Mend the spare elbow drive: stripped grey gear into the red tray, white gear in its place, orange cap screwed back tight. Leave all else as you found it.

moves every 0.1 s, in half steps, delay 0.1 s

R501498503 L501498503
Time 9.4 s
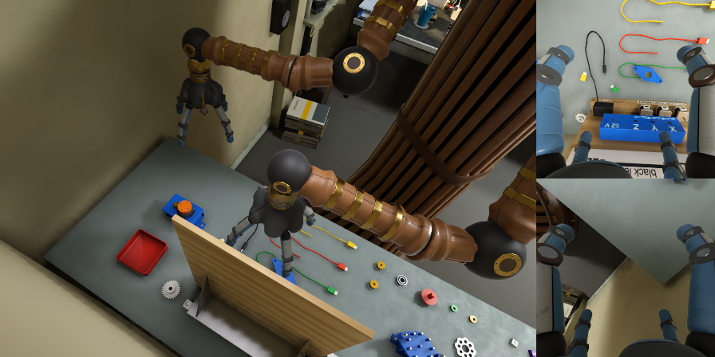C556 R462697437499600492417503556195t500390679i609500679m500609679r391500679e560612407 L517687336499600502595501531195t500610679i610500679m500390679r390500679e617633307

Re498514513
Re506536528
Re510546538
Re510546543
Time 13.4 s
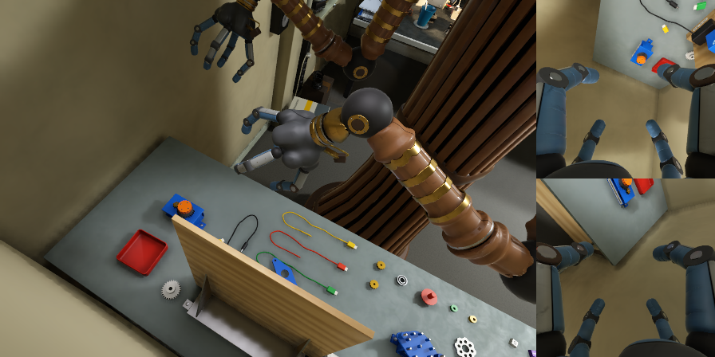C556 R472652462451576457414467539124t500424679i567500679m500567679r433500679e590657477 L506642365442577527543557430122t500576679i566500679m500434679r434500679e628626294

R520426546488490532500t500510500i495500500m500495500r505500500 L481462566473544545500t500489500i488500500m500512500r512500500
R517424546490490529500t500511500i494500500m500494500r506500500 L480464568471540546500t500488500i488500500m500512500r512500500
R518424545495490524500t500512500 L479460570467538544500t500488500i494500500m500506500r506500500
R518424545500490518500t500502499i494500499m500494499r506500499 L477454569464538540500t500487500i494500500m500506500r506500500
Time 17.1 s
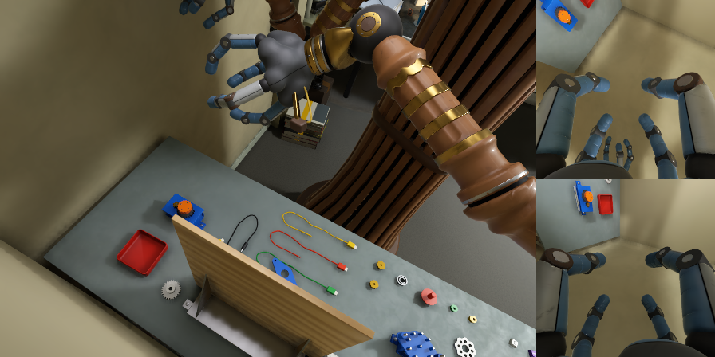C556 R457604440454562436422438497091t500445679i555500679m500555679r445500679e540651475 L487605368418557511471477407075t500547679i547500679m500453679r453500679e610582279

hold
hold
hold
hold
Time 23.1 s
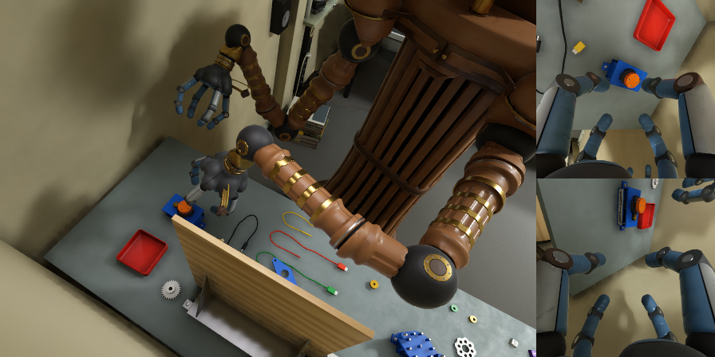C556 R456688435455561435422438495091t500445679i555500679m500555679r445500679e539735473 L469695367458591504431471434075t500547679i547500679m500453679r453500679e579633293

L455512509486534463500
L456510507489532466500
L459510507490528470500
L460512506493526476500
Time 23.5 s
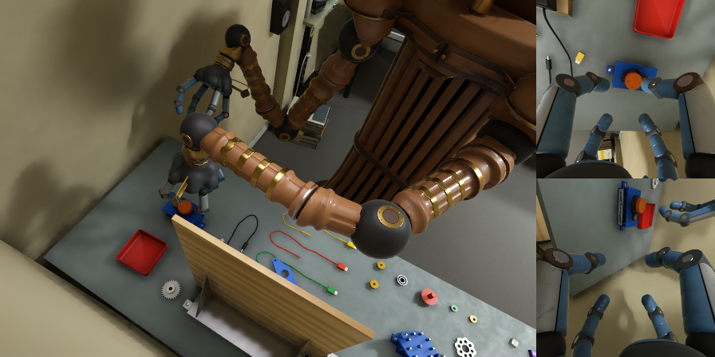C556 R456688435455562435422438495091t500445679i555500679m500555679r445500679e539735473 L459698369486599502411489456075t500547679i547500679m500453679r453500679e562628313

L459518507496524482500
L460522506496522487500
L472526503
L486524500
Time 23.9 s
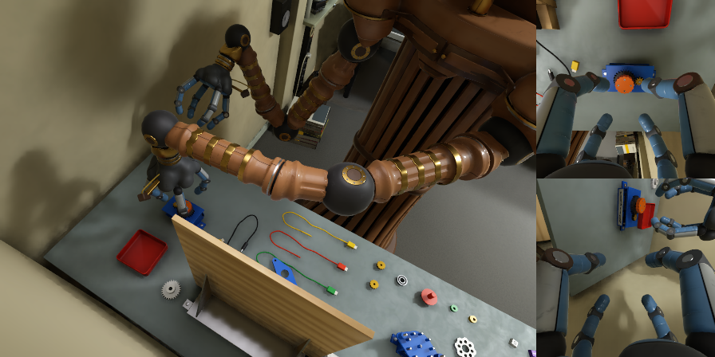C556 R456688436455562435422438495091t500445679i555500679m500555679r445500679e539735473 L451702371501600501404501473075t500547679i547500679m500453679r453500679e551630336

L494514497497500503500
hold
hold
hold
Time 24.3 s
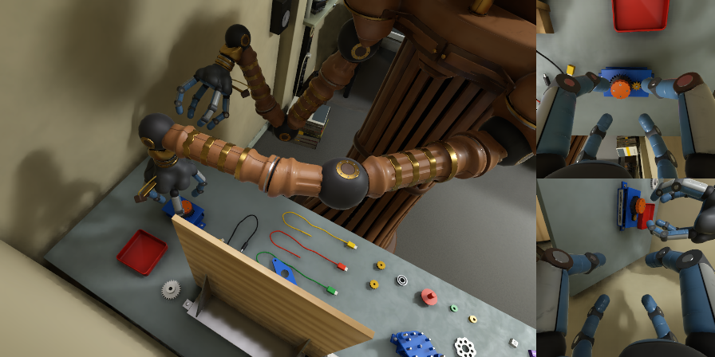C556 R456688435455561435422438495091t500445679i555500679m500555679r445500679e539735473 L449705371500600500404500473075t500547679i547500679m500453679r453500679e549632340

hold
L504498499
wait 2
Li499500500m500501500r501500500
L507506499t500495500i495500500m500505500r505500500
L510518499
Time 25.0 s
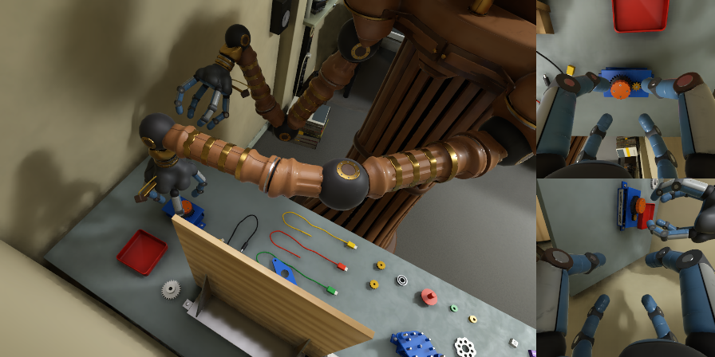C556 R456688435455561435422438495091t500445679i555500679m500555679r445500679e539735473 L449705371500600500404500473075t500547679i547500679m500453679r453500679e549632340

L513528499t500495500i495500500m500505500r505500500
L513532499t500495500i494500500m500505500r505500500e504514496
L513534499t500495500i495500500m500505500r505500500
L513532499t500495500i494500500m500505500r505500500
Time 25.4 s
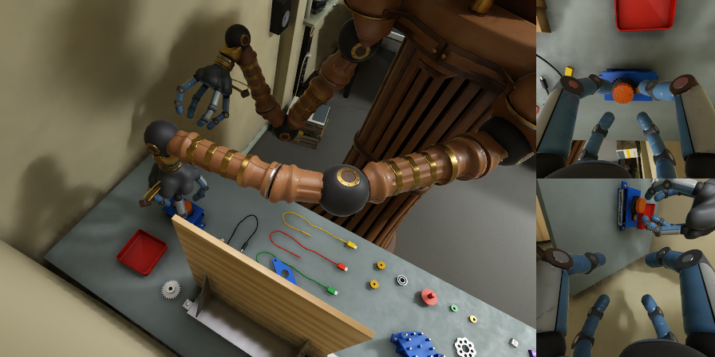C556 R456688435455561435422438495091t500445679i555500679m500555679r445500679e539735473 L451711370500600500404500473062t500541679i541500679m500459679r459500679e550635337

L510530499t500495500i494500500m500506500r506500500
L507524499t500495500i494500500m500506500r506500500
L507520499t500495500i494500500m500506500r506500500
L504516499t500495500i494500500m500506500r506500500
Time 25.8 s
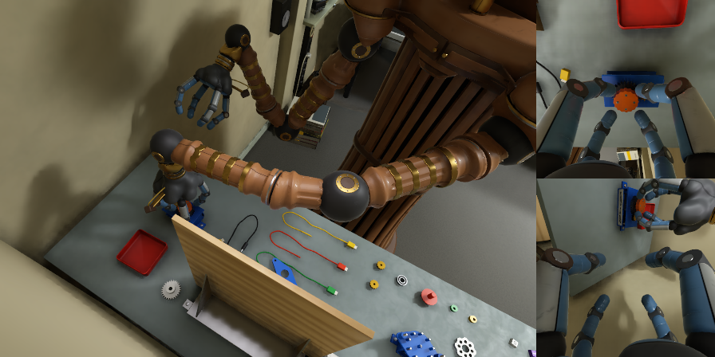C556 R456688435455561435422438495091t500445679i555500679m500555679r445500679e540735473 L452718370500600500404500473047t500533679i533500679m500466679r466500679e551639336

L503508500t500495500i494500500m500506500r506500500
Lt500495500i494500500m500506500r506500500
Lt500501500i494500500m500506500r500500499
Lt500495498i492500497m500507497r508500497
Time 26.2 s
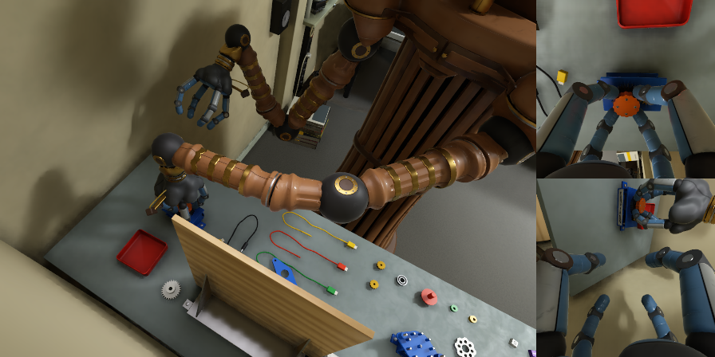C556 R456688436455561435422438495091t500445679i555500679m500555679r445500679e539735473 L452720370500600500404500473038t500530680i528500680m500472680r471500680e551640336

Lt500485493i479500489m500520489r522500489
Lt500477488i469500480m500530481r533500481
Lt500481490i474500484m500525485r528500485
Li475500485m500524486
L504496499500498500500
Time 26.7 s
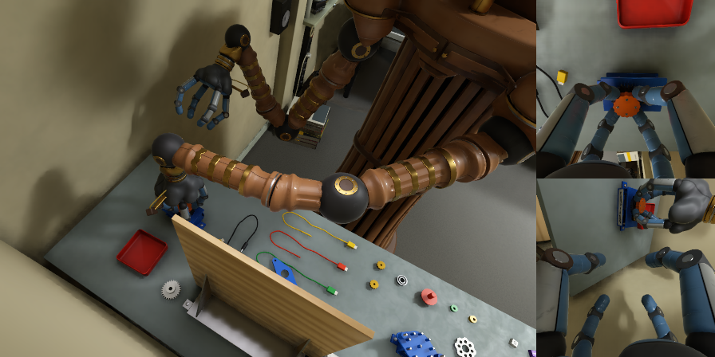C556 R456688435455561435422438495091t500445679i555500679m500555679r445500679e540735473 L452720370500600500404500473035t500528679i526500679m500474679r472500679e551640336

L506496500500484500500
L504496501500468500500
L506496500500452500500t500480489i471499483m498527484r529502483e493498510
L506496500500438500500t500477487i467497479m496531481r531504481
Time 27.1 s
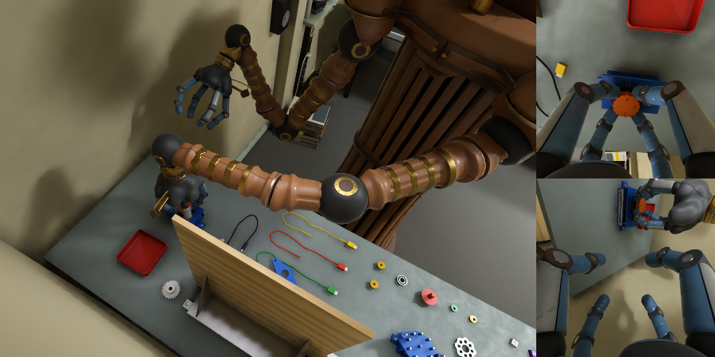C556 R456689436455561435422438495091t500445679i555500679m500555679r445500679e539735473 L452720370500600500412500453034t500528679i527503679m503474678r473498679e551640336

L504496499500422500500t500475486i464496477m495533479r534505479
L506496500500410500500e499500510
L506496500500408500500
L506496500500408500500r535503478
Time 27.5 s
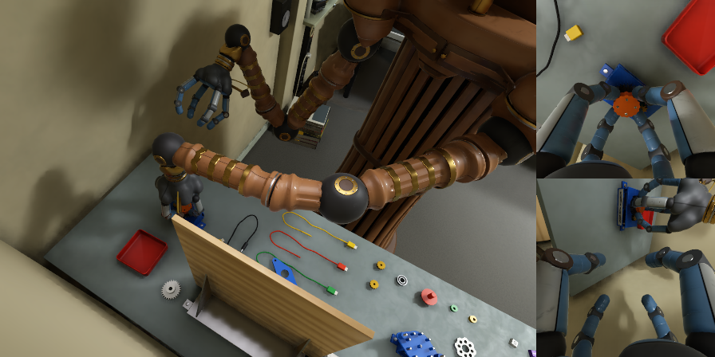C556 R456688435455561435422438495091t500445679i555500679m500555679r445500679e539735473 L452720370500600500450500413034t500528679i526500679m500474678r472500679e551640336

L503496500500406500500e497502511
L503496500500408500500
L503496500500408500500e497500511
L503496500500408500500
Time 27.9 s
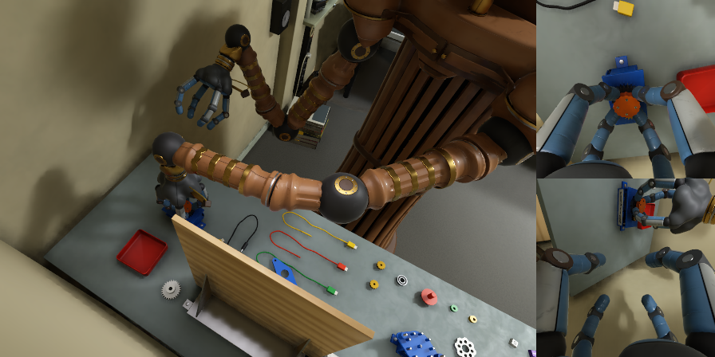C556 R456688436455561435422438495091t500445679i555500679m500555679r445500679e539735473 L452720371500600500519500402034t500528679i526500679m499474678r472500679e551640336

L503496500500408500500
L504496499500408500500i466500478m500533479r536502478e499502510
L504496499500408500500
L504496499500408500500e499500510
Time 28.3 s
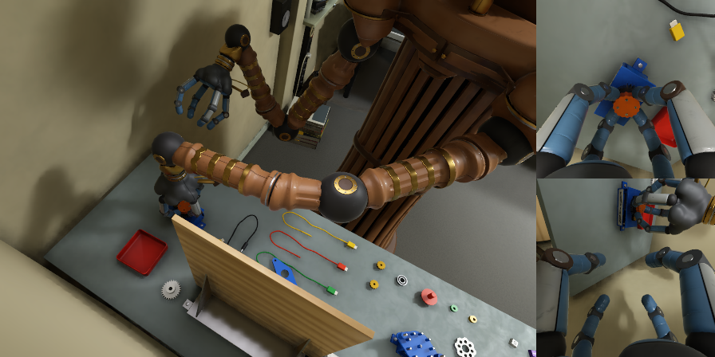C556 R456688435455561435422438495091t500445679i555500679m500555679r445500679e539735473 L452720371500600499578500438034t500528678i526500679m500474679r472500679e551640337

L504496499501408501500
L504496499501408501500
L504496499500408500500e497502511
L504496499500408500500
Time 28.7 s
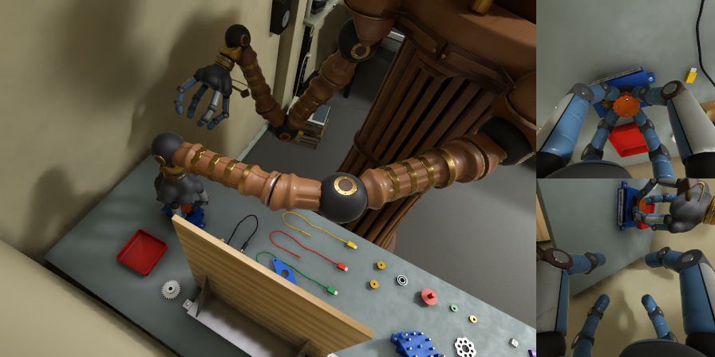C556 R456688435455561435422438495091t500445679i555500679m500555679r445500679e539735473 L451720370500600500600500504034t500528678i526500679m500474679r472500679e551641336

L504496499500408500500e499500510
L504496499500408500500
L506496500500408500500
L506496500501408501500e494500506
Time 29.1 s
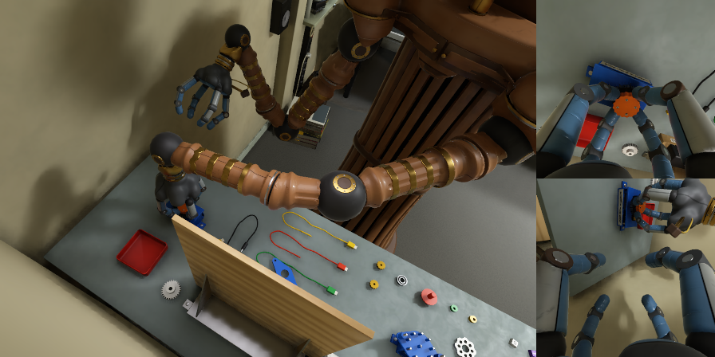C556 R456688435455561435422438495091t500445679i555500679m500555679r445500679e539735473 L451720370501600499567500574034t500528678i526500679m500474679r472500679e550641338

L506496500501408501500
L506496500500410500500
L506496500500410500500e496500510
L506496500499408501500
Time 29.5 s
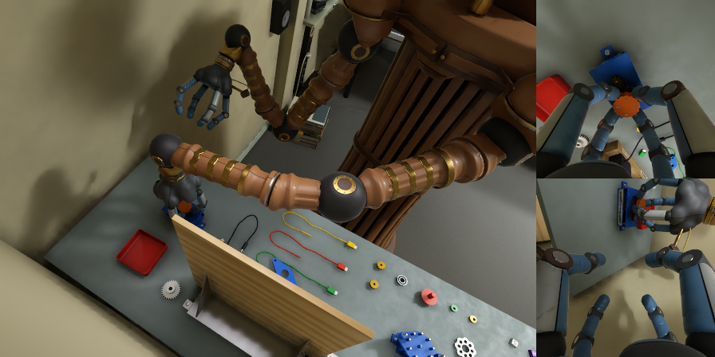C556 R456688435455561435422438495091t500445679i555500679m500555679r445500679e538735473 L451720370501600500511500599034t500528678i526500679m500474679r472500679e551641337

L506496500499408501500
L506496500500408500500i465501478e497504508
L506496500500408500500
L506496500499426501500
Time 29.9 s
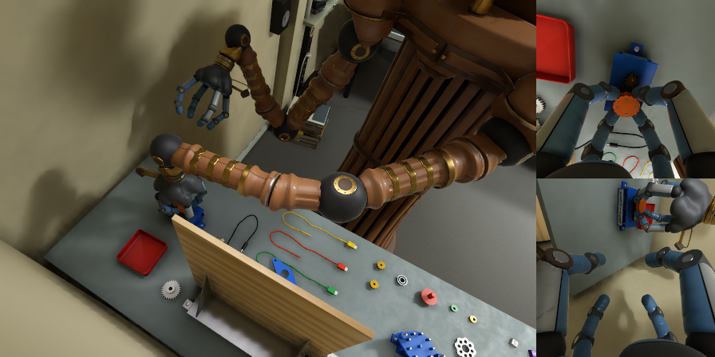C556 R456689435455561435422438495091t500445679i555500679m500555679r445500679e538735473 L452720370501600500437500577034t500528679i526500679m500474679r472500679e551641337

L506496500499464501500
L504496501500490500500
hold
hold
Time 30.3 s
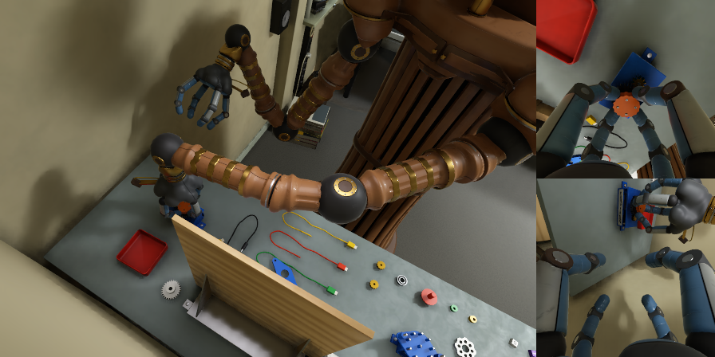C556 R456688435455561435422438495091t500445679i555500679m500555679r445500679e538735473 L452720370500600500424500565034t500528679i526500679m500474679r472500679e551641337

L504496501500504500500t500486493i480500489m499520489r521502489
L504496501500508500500t500499499i498500499m500502499r502500499
L504498501500512500500t500501500i501500500m500499500r499500500
L504498501500518500500t500501500i501500500m500499500r499500500e499496510
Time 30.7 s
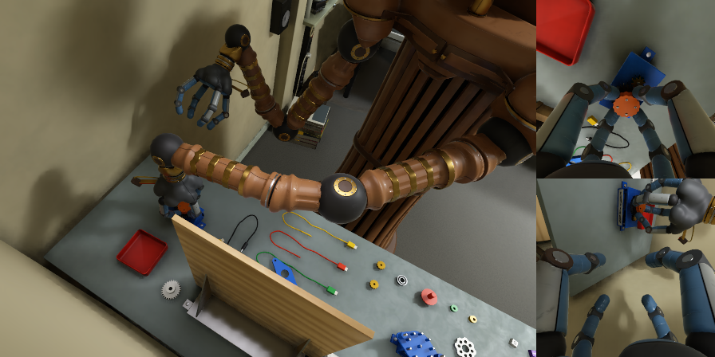C556 R456688435455561435422438495091t500445679i555500679m500555679r445500679e538735473 L452720370501600500427500569037t500529679i527500679m500473679r471500679e551641337

L504498501500534500500t500501500i501500500m500499500r499500500
L504498501500552500500t500502499i501501499m500498499r498500499
L503498500500570500500t500505499i505501499m500494499r495500499
L503498500501586501500t500505500i505501499m501493500r496500500e497498506
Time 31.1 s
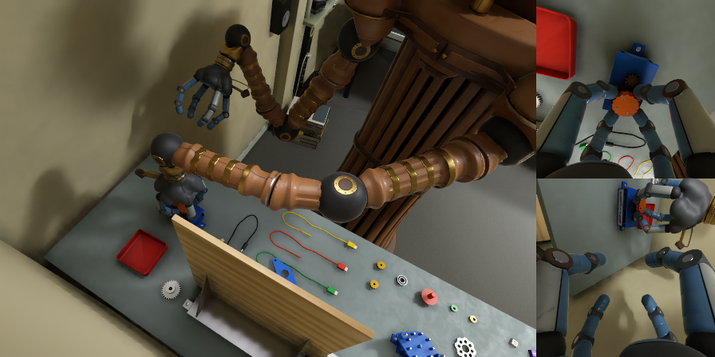C556 R456688435455561435422438495091t500445679i555500679m500555679r445500679e539735473 L452720370501600500459500591043t500533678i531500679m500470678r469500679e551641337

L503498500501592501500t500502500m500495500
L503496497500592500500i502500500m500499500
L504498499500592500500t500499500
L503498500500592500500i499500500e500498508
